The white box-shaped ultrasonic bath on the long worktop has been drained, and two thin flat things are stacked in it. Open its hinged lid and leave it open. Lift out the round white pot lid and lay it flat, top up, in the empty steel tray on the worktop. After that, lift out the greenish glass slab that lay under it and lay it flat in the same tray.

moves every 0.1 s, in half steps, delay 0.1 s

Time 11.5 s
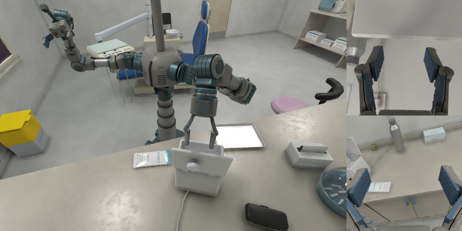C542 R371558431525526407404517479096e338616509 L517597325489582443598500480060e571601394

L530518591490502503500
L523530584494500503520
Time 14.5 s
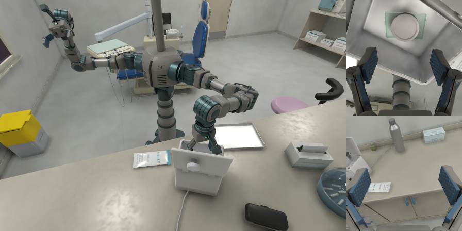C542 R371558431525526407404517479096e338616509 L523637344500600500404500473076e578611397

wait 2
L501526496
L500556490
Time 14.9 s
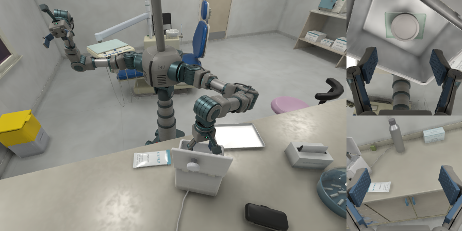C542 R371558431525526407404517479096e338616509 L523637344500600500404500473076e578611397

L501574492
L501576496
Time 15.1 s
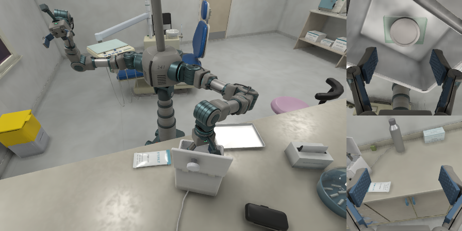C542 R371558431525526407404517479096e338616509 L523643343500600500404500472076e579613397

L502562500
L501544504
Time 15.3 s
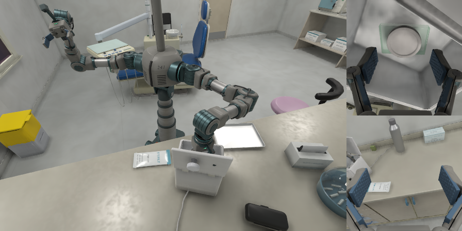C542 R371558431525526407404517479096e338616509 L523652342500600500404500473076e579615398

L501522504
L500508502
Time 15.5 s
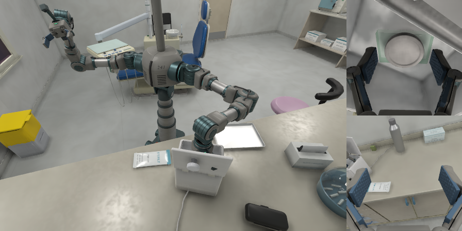C542 R371558431525526407404517479096e338616509 L523657342500600500404500473076e580617398

hold
hold
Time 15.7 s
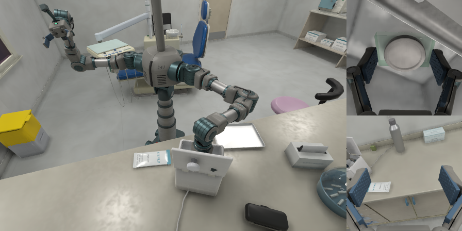C542 R371558431525526407404517479096e338616509 L523659342500600500404500473076e580617399

L500496502500500500460
L500496502500500500460
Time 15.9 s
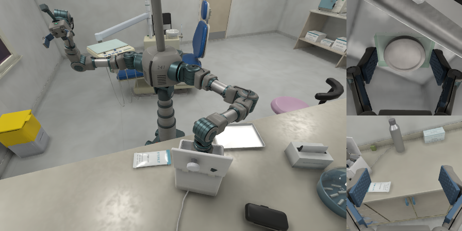C542 R371558431525526407404517479096e338616509 L523659342500600500404500473076e580617399

L499496504500500500460
L499496504500500500460
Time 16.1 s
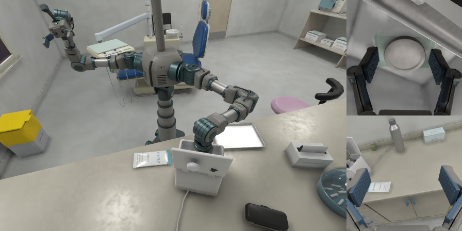C542 R371558431525526407404517479096e338616509 L523659342500600500404500473067e580617399

L500496502500500500490
L500496502500500500490
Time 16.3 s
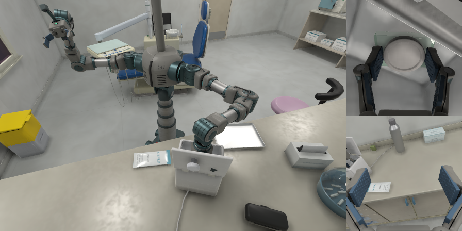C542 R371558431525526407404517479096e338616509 L523659342500600500404500473061e580617399

L500496502500500500490
hold
hold
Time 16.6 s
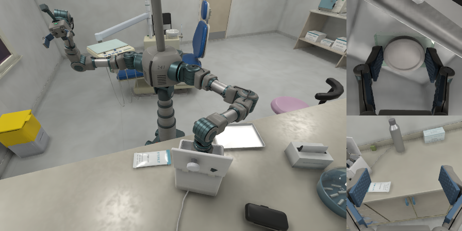C542 R371558431525526407404517479096e338616509 L523659342500600500404500473061e580617399

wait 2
L498466502
L498434502498500500500
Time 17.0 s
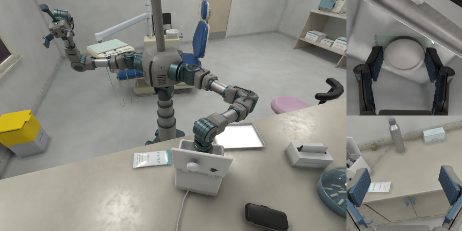C542 R371558431525526407404517479096e338616509 L523659342500600500404500473061e580617399

L498408502496500503500
L503396506493498505500
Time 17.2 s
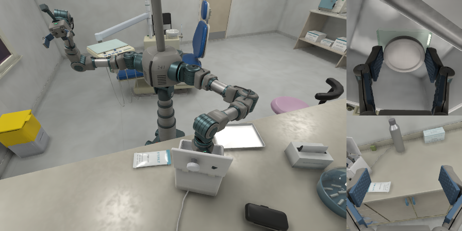C542 R371558431525526407404517479096e338616509 L523652342499600500404499473061e580616398

L514396514487496508500
L530410526481492511500
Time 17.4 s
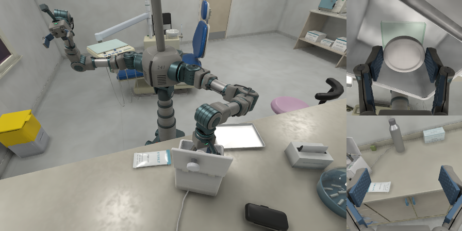C542 R371558431525526407404517479096e338616509 L523641342497600497404497472061e579613398

L554444546482484513500
L572480564484478513500
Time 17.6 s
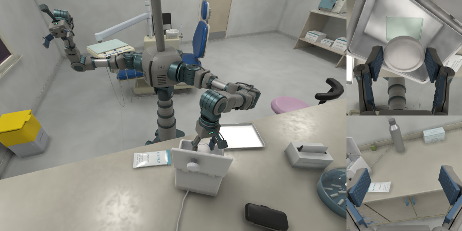C542 R371558431525526407404517479096e338616509 L526631345494599490405491470061e583612401

L584498572485476510500
L586504572487476510500
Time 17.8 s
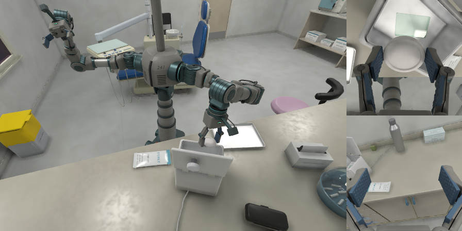C542 R371558431525526407404517479096e338616509 L534629351490598482408484463061e592613410

Re502502498 L584510570491476509500e561526608
L582514571493476507500e549530608
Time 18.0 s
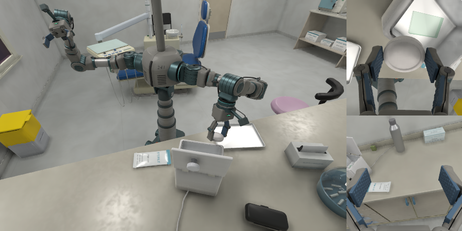C542 R371558431525526407404517479096e338616509 L544629358488596476413478456061e600615422

L582518571495478505500e541534607
L582524573496480503500e527532609
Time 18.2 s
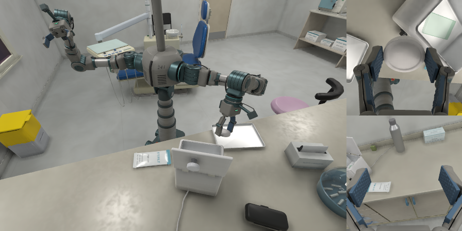C542 R371558431525526407404517479096e338616509 L553631365488595471418474449061e606619434

L580528571500482500500e520530606
L580534571504482499500e515516611
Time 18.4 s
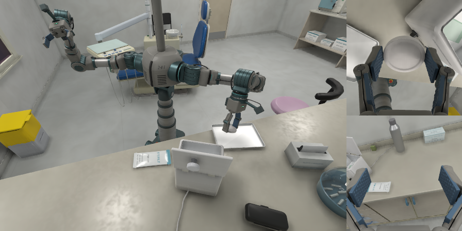C542 R371558431525526407404517479096e338616509 L562634373489594468422472444061e609622447

L579538569506484497500e504502607
L577540567507486495500
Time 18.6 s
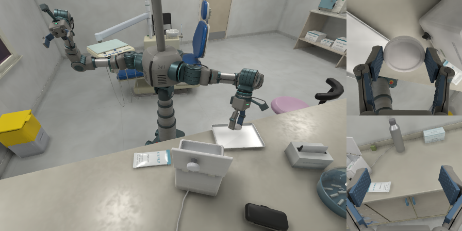C542 R371558431525526407404517479096e338616509 L571638380491595468426473438061e611625459

L575542567507486495500
L575544567509486495500
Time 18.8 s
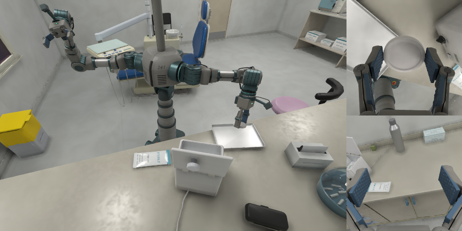C542 R371558431525526407404517479096e338616509 L579642387494595470429475434061e611625471

L575546567509486495500e485512577
L575548566511486494500e482516569
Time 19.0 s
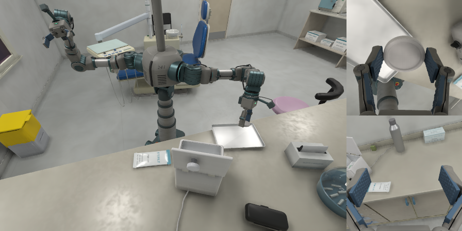C542 R371558431525526407404517479096e338616509 L588648394497596473432478430061e609626481

Re499498506 L568560560514486496500e480514554
L556572552518486497500e484508541
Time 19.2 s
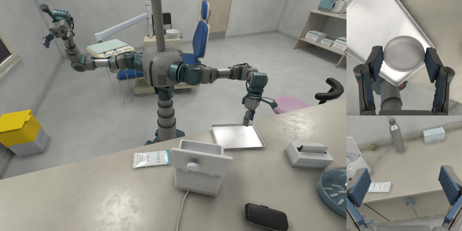C542 R371558431525526407404517479096e338616508 L596653401500597477436482425061e607628489

Re500498502 L538586537522490501500e494502515
L519594521525492502500e503500491
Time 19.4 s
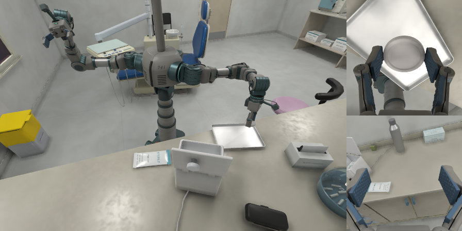C542 R371558431525526407404517479096e338616509 L602661407502599483440488421061e605630494

L505580509523494503500e507502481
L501558504517498504500
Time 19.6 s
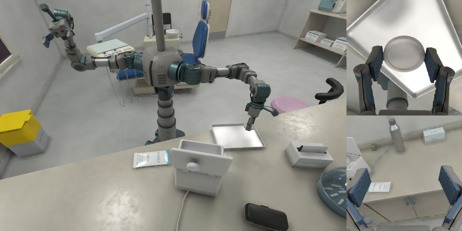C542 R371558431525526407404517479096e338616509 L605672409501600492442494419061e606630493

L501528504
L499506504502500500500
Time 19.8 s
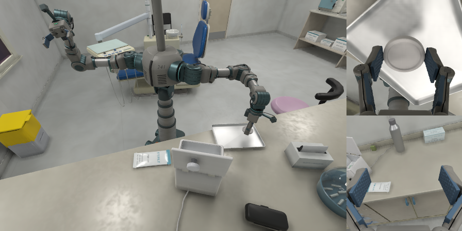C542 R371558431525526407404517479096e338616509 L605679409500600499443499418061e606630490

hold
hold
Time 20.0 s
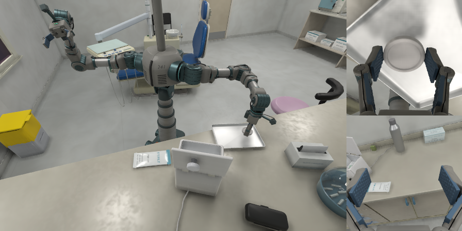C542 R371558431525526407404517479096e338616509 L605680409500600500443500418061e606630490

L500496502
hold
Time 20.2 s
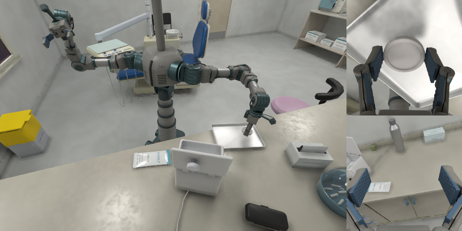C542 R371558431525526407404517479096e338616509 L605680409500600500443500418061e606630490

L500504502
L498518502
L498528502
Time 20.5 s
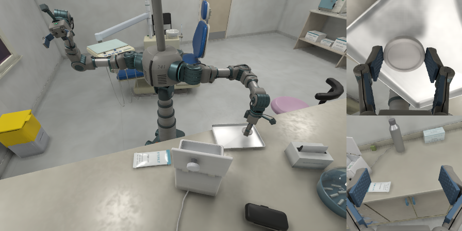C542 R371558431525526407404517479096e338616509 L605681409500600500443500418061e606630490

L500530502e498512500
L500524502e498516498
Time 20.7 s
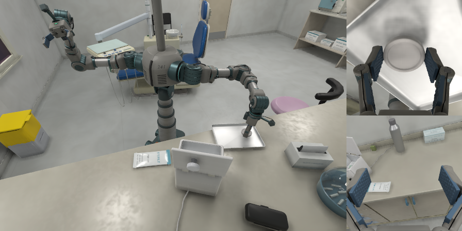C542 R371558431525526407404517479096e338616509 L605684409500600500443500418061e606630490

L498512502e498510500
L498504502500500500515e500502500
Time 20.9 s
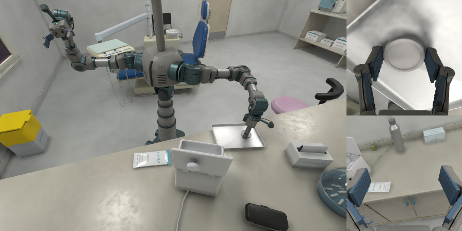C542 R371558431525526407404517479096e338616509 L605687409500600500443500418061e606632490

hold
hold
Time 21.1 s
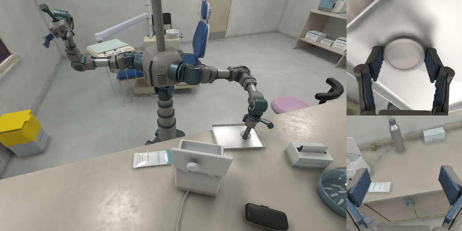C542 R371558431525526407404517479096e338616509 L605688409500600500443500418062e606632490

hold
hold
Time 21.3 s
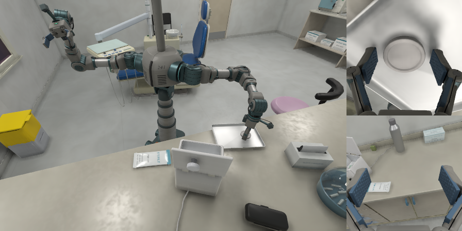C542 R371558431525526407404517479096e338616509 L605688409500600500443500418076e606632490

hold
L500466502498500500500
